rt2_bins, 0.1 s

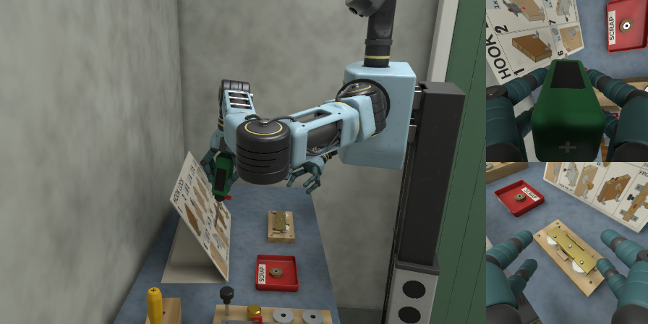R 274 -231 156, 40 77 -49, 89 -46 0, 70, tips 18 -43 131, 19 43 131, -19 43 131, -19 -43 131. L 397 196 327, 16 -4 -99, -98 -8 -15, 35, tips 17 26 130, 19 -26 130, -19 -24 130, -19 23 130. Base. Camera 47 1083 706, 30 -89 -33, -95 -32 1

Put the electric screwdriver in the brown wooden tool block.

0 128 128 128 128 128 128 96 128 128 128 128 128 128 128 128 128 128 128 128 132 147 126 129 129 134 209 128 128 128 128 128 128 128 128 128 128 128 128 128 128 128
